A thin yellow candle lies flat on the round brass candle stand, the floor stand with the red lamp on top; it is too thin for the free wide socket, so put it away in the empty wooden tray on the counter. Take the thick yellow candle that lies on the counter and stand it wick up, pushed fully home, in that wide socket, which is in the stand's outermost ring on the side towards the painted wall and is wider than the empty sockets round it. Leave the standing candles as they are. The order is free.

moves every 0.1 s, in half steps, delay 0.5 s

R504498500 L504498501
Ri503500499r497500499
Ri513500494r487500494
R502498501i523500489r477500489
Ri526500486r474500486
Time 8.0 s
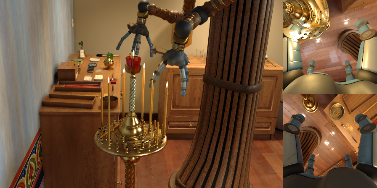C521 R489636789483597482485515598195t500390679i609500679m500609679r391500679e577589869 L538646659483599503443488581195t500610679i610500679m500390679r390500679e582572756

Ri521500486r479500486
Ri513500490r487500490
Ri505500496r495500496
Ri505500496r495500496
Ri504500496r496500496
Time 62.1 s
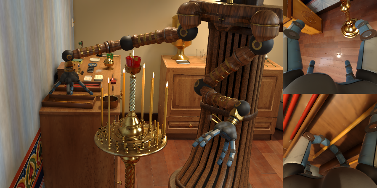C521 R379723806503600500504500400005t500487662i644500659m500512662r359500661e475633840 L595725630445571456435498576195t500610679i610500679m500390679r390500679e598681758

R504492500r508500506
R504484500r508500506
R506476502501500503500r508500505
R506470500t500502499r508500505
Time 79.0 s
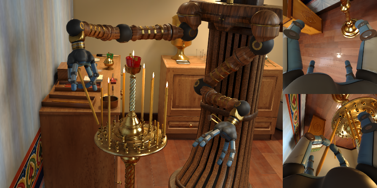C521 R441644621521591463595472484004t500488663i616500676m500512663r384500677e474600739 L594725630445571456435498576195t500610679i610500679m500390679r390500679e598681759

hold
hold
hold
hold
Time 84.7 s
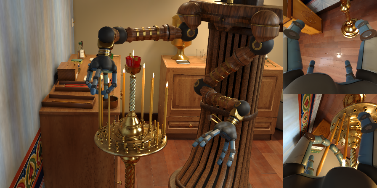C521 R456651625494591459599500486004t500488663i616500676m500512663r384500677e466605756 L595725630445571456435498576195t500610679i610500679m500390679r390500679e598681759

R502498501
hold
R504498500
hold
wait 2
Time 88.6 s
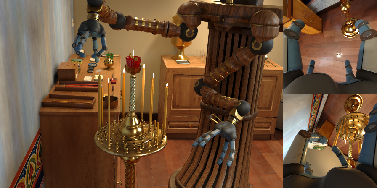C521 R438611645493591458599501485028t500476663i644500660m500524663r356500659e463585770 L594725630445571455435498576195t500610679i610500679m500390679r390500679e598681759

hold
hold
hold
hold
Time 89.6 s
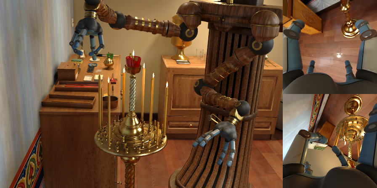C521 R436611647493591459599501485028t500476663i644500660m500524663r356500659e463585771 L594725630445571456435498576195t500610679i610500679m500390679r390500679e598681759

done
